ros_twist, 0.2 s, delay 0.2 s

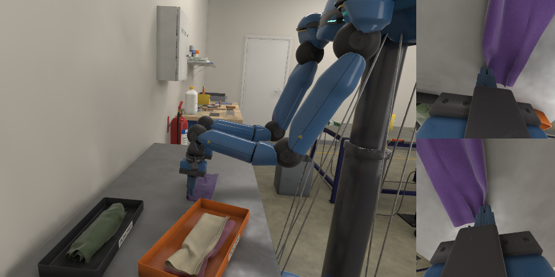R 523 -122 25, 7 0 -100, 100 -5 8, 2. L 533 84 26, 7 -1 -100, -100 6 -7, 2. Base. Camera 414 1003 469, 7 -97 -24, -100 -8 5

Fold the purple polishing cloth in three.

right_twist: {linear: {x: 0.003, y: 0.001, z: 0.000}, angular: {x: 0.00, y: -0.01, z: 0.00}}
right_gripper: {position: 0.022}
left_twist: {linear: {x: -0.001, y: 0.000, z: -0.009}, angular: {x: 0.00, y: 0.00, z: 0.00}}
left_gripper: {position: 0.022}
cmd_vel: {linear: {x: 0.000, y: 0.000}, angular: {z: 0.00}}
